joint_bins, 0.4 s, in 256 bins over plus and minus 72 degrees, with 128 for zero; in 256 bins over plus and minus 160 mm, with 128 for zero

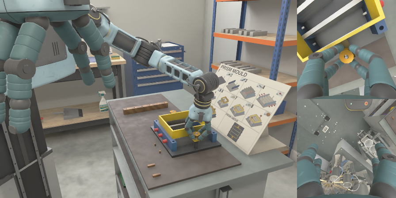R joints -42 132 60 105 -59 90 139, 426 -198 454, 0 0 -100, 0 100 0, 112, tips 19 -66 131, 19 66 131, -19 66 131, -19 -66 131. L joints 33 53 -49 85 -124 90 40, 428 392 86, -14 13 -98, 95 29 -10, 10, tips 18 13 131, 19 -13 131, -19 -13 131, -19 14 131. Torso joints 885. Base. Camera 631 -369 539, -44 82 -37, 89 46 -3

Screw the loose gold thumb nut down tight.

128 128 128 128 128 128 128 255 128 128 128 128 128 128 128 128 128 128 128 128 130 129 125 128 130 126 100 0 128 120 125 128 138 123 128 139 124 128 117 124 128 128 128 128
